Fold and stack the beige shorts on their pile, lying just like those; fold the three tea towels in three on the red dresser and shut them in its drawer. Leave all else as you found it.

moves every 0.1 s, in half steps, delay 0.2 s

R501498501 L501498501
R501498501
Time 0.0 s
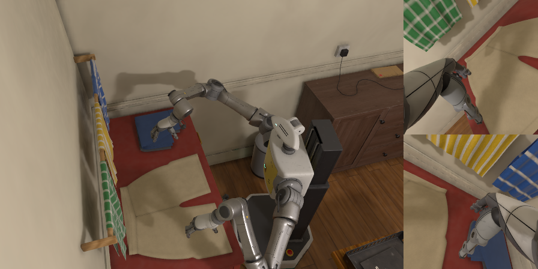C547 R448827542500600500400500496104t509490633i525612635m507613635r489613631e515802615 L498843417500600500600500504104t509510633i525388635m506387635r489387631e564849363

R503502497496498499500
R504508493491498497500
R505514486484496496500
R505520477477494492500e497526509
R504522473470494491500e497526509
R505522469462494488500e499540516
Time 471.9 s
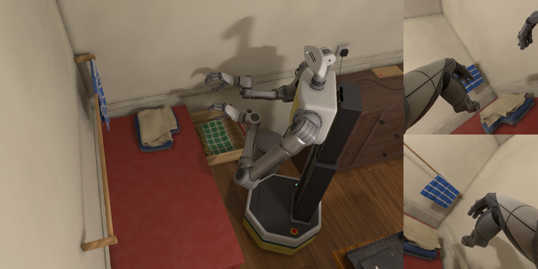C547 R511820648413550502450413498058t513514634i525588635m507588635r489589631e645853661 L515820587417550525548587488058t513486634i525412635m506412635r488411631e555844489

R495462509501506525500t499496500i500504500m500504500r500504500 L475462512506506523500t499505500i500496500m500496500r500496500
R497470506500504520500t500499500i500501500m500501500r500501500 L480468509505506518500t500501500i500499500m500499500r500499500
R500478506499504513500t499495500i500505500m500504500r500504500 L487478507505504513500t499504500i500496500m500496500r500496500
R500484503500504508500t499493500i500507500m500507500r500507500 L493486504503502508500t499506500i500494500m500493500r500493500
Rt498490499i500510500m500510500r500510500 Lt498510500i500490500m500490500r500490500
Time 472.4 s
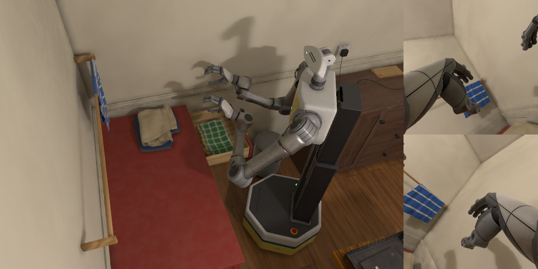C547 R509808651404528506472404501066t512510634i525592635m507592635r488593632e638861643 L507809592410528533526596490067t512491634i525407635m506407635r488407631e546836487

R501496499t498489499i500511500m500511500r500511500 L500496500t498511500i500489500m500489500r500489500
Rt498490500i500510500m500510500r500510500 L501498499t498510500i500490500m500490500r500490500
Rt499493500
hold
hold
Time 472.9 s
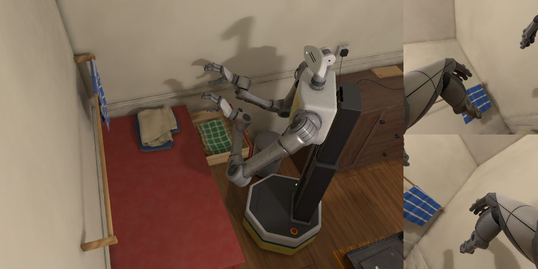C547 R509805652403524508476403502094t510496634i525606636m507605635r488606632e636862639 L505807592409524534523597491093t510504634i525394636m507394635r488394631e545835488

Rt500499500i500502499m500501500
Rt499491497i500511494m500507497r500503499
Rt498480492i500524487m500513493r500513494
Rt497472484i500529480m500527483r500524486
Rt498475483i499519485m500526481r501524484
Ri500512488r500521483
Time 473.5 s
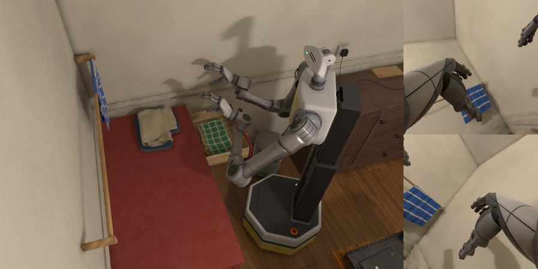C547 R509805652403524508476403502104t508485631i525619630m507615633r488613630e636862639 L505807592409524534523597491099t509506634i525391636m507391635r488391631e545835488

Rt498484488m500509491
Rt498480488m500504497r500507493
Ri500501499
Rr500501499
hold
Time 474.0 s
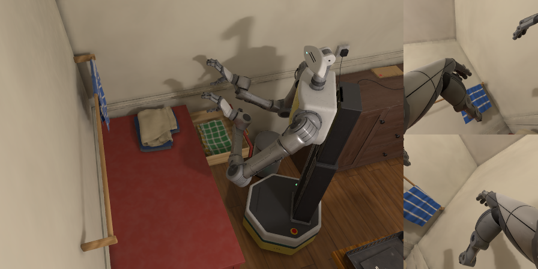C547 R509806652403524508476403502104t507478626i525642612m507642612r488642609e636862639 L505807592409524534523597491099t509506634i525391636m507391635r488391631e545835488

Re499496510
Re500494520
Re500494523
Re500494523
Re500494520
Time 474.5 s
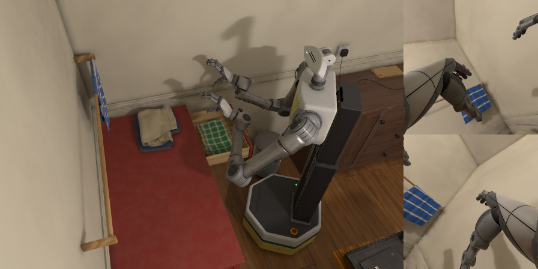C547 R509805651403525508476403502104t506461615i525642612m507643612r489643608e637861641 L505807592409524534523597491099t509506634i525391636m507391635r488391631e545835488

Re500492520
Re500492523
Re502490527
Re505484544
R501498499e510468571
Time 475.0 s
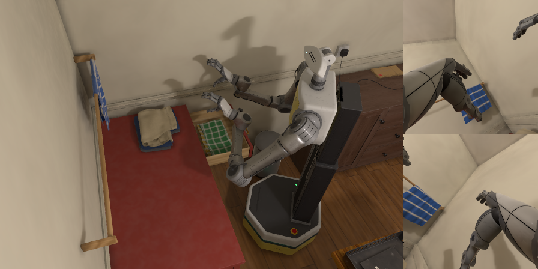C547 R509806652403524508476403502104t506461615i525642612m507643612r489643608e638860647 L505807592409524534523597491099t509506634i525391636m507391635r488391631e545835488

Re511448602
Re507432614
R501498499500498500500e502446582
R501496499e498476534
Re499494507
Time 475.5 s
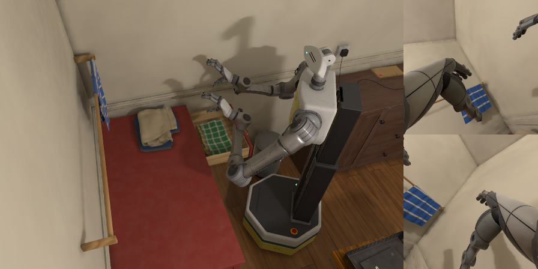C547 R509806652403524508476403502104t506461615i525642612m507643612r489643608e641849668 L505807593409524534523597491099t509506634i525391636m507391635r488391631e545835488

hold
hold
B501500500
B505502502
B513504504
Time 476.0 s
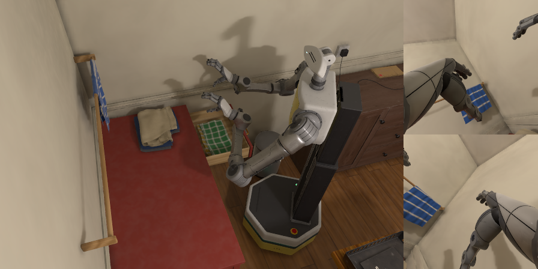C547 R509805652403524508476403502104t506461615i525642612m507643612r489643608e641846672 L505807592409524534523597491099t509506634i525391636m507391635r488391631e545835488

B521507507
B529510510
B536513512
B542515514
B548516516
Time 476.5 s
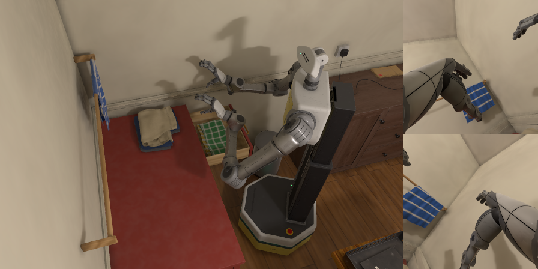C547 R495806648403524505476403501104t506461615i525642612m507643612r489643608e629846671 L494807588408524532523597492099t509506634i525391636m507391635r488391631e537834485

R503498497 B552518518
B555520519
B558520520
B558520520
B558521520
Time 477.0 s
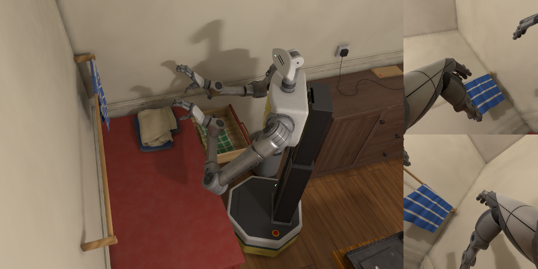C547 R461806635403524499476403500104t506461615i525642612m507643612r489643608e595846667 L463807575406524526524597493099t509506634i525391636m507391635r488391631e514835475

B557520519
B554519518
B549517517
B545516515
B540514513
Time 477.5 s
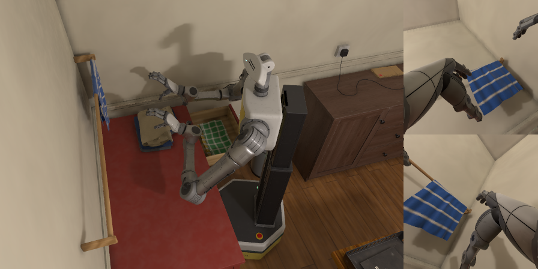C547 R423806617403524492476403498104t506461615i525642612m507643612r489643608e554846660 L429807558405525519524597495099t509506634i525391636m507391635r488391631e488835462

B533512511
B525509509
B518506506
B510503503
hold
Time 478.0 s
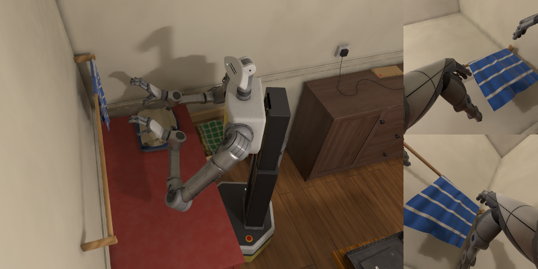C547 R401806605404524488476403497104t506461615i525642612m507643612r489643608e529846653 L410807547404525515524597496099t509506634i525391636m507391635r488391631e471835453

hold
hold
hold
hold
R497498497 L499500499501500501500
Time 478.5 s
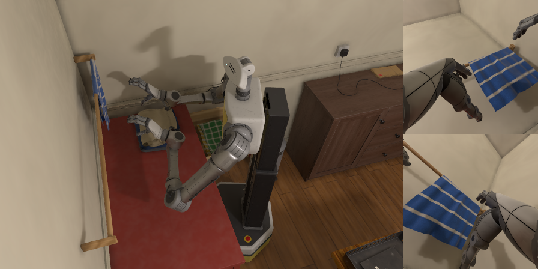C547 R400805605404524488476403497104t506461615i525642612m507643612r489643608e526846652 L409807546404524514524597496099t509506634i525391636m507391635r488391631e469835452

R493496499500502503500 L499502501502500504500
R487496499499502507500 L496506504502500507500
R479496499499502510500 L490508504500500508500
R469496501500504511500 L485512507502500513500
R463496501502504513500 L479514510502500516500
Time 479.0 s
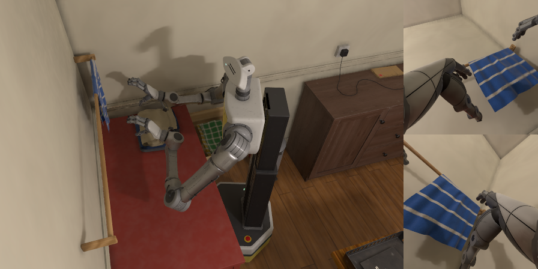C547 R397805605403521489479402498104t506461615i525642612m507643612r489643608e524846652 L408808547403521515520598497099t509506634i525391636m507391635r488391631e469835452

R458496501499504516500 L475516512502500518500
R453496502499506518500 L472514512503500520500
R452496501500506517500 L469514512503500520500
R450496500500506517500 L466516509503500520500
R452498501500506517500 L466514509503500520500
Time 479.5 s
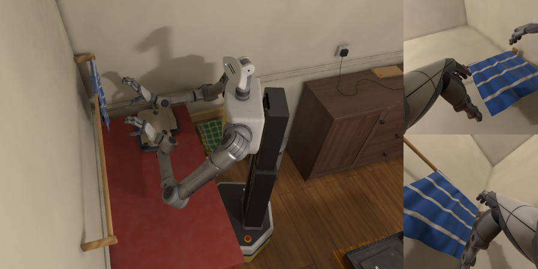C547 R386804606400506493494400499104t506461615i525642612m507643612r489643608e512841653 L401811550401504514504600499099t509506634i525391636m507391635r488391631e467834456

R453498500499506516500 L463512509503498520500
R452498498499506516500 L463510509503498517500e477484539
R452500498500506517500 L462508508503500517500
R450500500499506516500 L461506506503500517500
R455498498499504513500 L463506506503500514500
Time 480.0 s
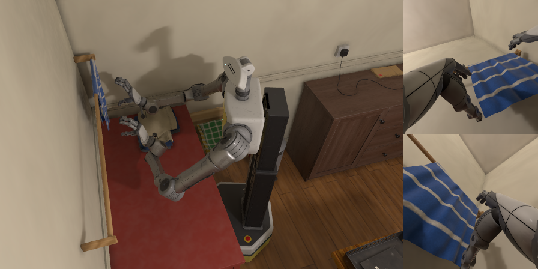C547 R372804607401490499510401500104t506461615i525642612m507643612r489643608e497837649 L391815554402486513486599502099t509506634i525391636m507391635r488391631e462831465

R473498499500502508500 L479502505502500507500
hold
R504496498
hold
hold
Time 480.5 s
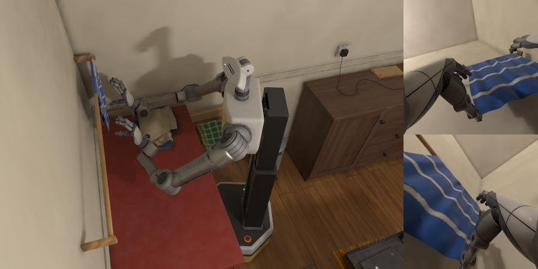C547 R364804607402481501519402500104t506461615i525642612m507643612r489643608e486833643 L384816555404477513477597503099t509506634i525391636m507391635r488391631e459828472

L500498497
R500498497 L498498496
hold
L501498496
R503498497
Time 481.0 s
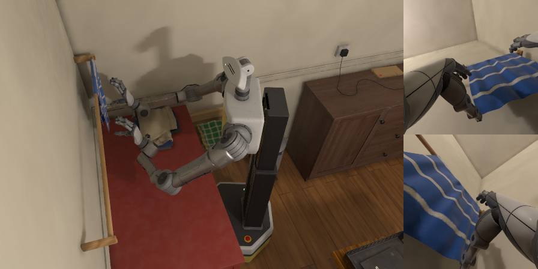C547 R364804607402481501519402500104t506461615i525642612m507643612r489643608e486834643 L384816555403477513478597503099t509506634i525391636m507391635r488391631e459828472

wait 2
R497498497 L499498499
R491498497 L496498499500500503500
R483500498500500503500 L489498500
R476502499500500506500 L482500499500500503500
R472500498502500507500 L476500499
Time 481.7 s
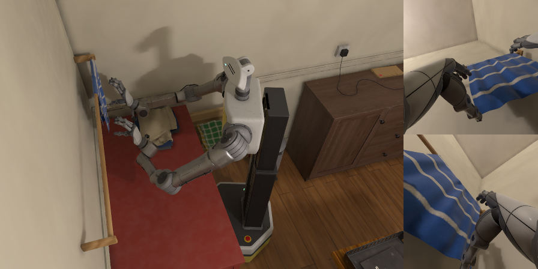C547 R362804607402481501519402500104t506461615i525642612m507643612r489643608e485833642 L383816555404476513476597503099t509506634i525391636m507391635r488391631e459828472

R472500498502500507500 L475500501500500503500
R472500498500500506500 L473500502
R473498499 L472500501500500503500
R479496499 L472498501
R483496498500502500500 L476498502501498501500
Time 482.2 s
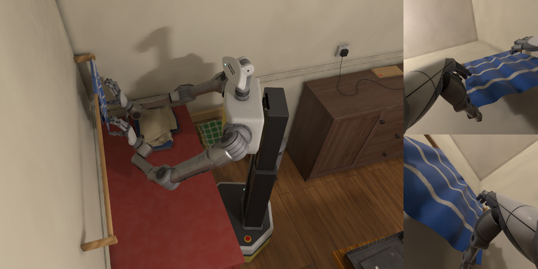C547 R354805607403475501525403500104t506461615i525642612m507643612r489643608e477829637 L375816556404474513474597503099t509506634i525391636m507391635r488391631e457826478

R489496497 L483498500
R493498499499500501500i500498502m500498502r500498502 L490496499
R499496499500500503500t500502502i500499501m500499501r500495505 L496492496500500500500
R503494497t499506505i500497502m500498501r500494506 L498488496
R506494497501500501500t500502501i500498502m500497502r500499502 L501482496t500497501i500502501m500501500r500504500
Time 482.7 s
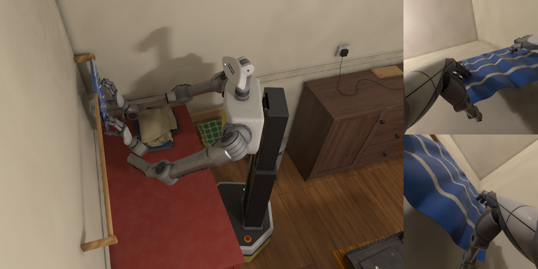C547 R350805608403474501526403500104t506461615i525641613m507642613r489642609e472826633 L370816556405473512473596504099t509506634i525391636m507391635r488391631e456824484

R506494497500500503500t500502501m500498501r500498502 L503480497t500500499i500501500r500502500
R506494497500500503500t498509505i500494504m500496503r500497503 L503480500t500498500i500502500r500503500
R506492497500500503500t500502501i500498502m500498502 L501482499t500487502i499507501m500504500r500503500
R506492500500500503500t500503504i500496504m500496504r500495505 L503484497t501470501i499516502m500510500r500504500
R506492500500500503500t500504504i500497504m500495505r500494504 L501484496t501460499i499522502m500513500r500504500
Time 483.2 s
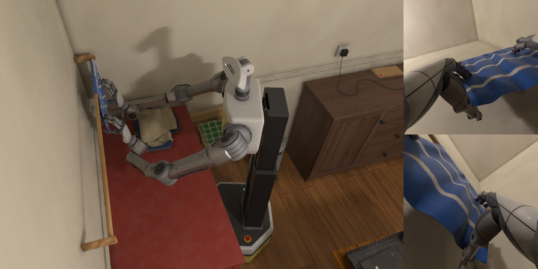C547 R350804607404472501528404500104t506468620i525636616m507638616r489636615e471825633 L369812556405473512473596504096t510504634i525394636m507392635r488394631e455823482

R506492497500500503500t500505505i500493507m500492507r500494505 L501484496t500469496i499518500m500510500r500503500
R506492497500500503500t500505504i500495505m500495505r500494504 L503486497t500482495i500516497m500512499r500505500
R506494497500500503500i500495504m500496504r500495504 L503490497t500486494i500518495m500521498r500508500
R506494500500500503500t500504501i500494504m500495504r500495504 L500492497t499493496i500515496m500520498r500508500
R506492500500500503500t501506502i500494505m500495504r500495503 Lt497505500i500502499m500508500r500504500
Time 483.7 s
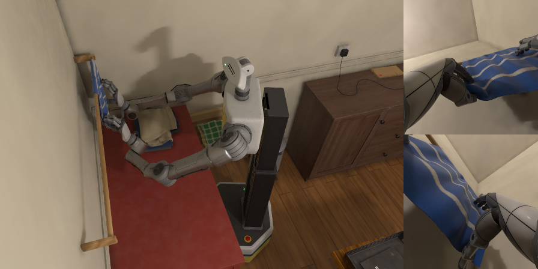C547 R351802608405470501530405500104t507473625i525630624m507630624r489628622e471825633 L369809556405473512473596504031t517463632i524421636m507410635r488400631e454822480

R504492498500500503500t501509503i500493505m500494505r500495503 Lt497513503i501495501m500502501r500511500
R504492498t501509504i500494504m500495504r500495503 Lt496522504i501487502m500493502r500511500
R507494498t501508504i500492504m500494504r500496503 L500500497t498513503i501494502m500499501r500513500
R506494500i500494504m500494504r500496503 Lt498510501i500494501m500496500r500504500
Rt500502500i500494503m500494503r500495503 L501498499500500497500t500503500i500499500m500499500r500502500
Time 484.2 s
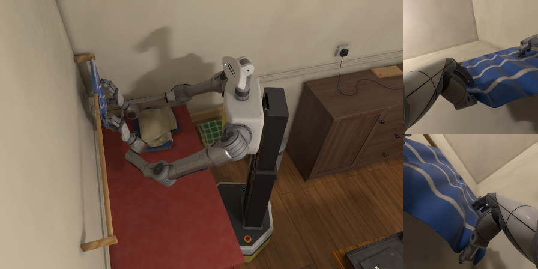C547 R352801608405468501532405500104t508484630i525621630m507623630r489621627e471825633 L369808556405473512473596504036t515474633i525422635m507421635r488415631e454821480

Rt500499499i500494503m500494503r500495503 L503498497t499505500i500496500m500496500r500497500
R503498497501500499500t500499500i500495502m500494502r500494502 L501500496t499507500i500493500m500493500r500494500
Rt500502502 Lt498509500i500490500m500490500r500491500
Rm500497501 Lt498511500i500489500m500489500r500489500
Rt500506502i500498500m500499500 Li500492500m500492500
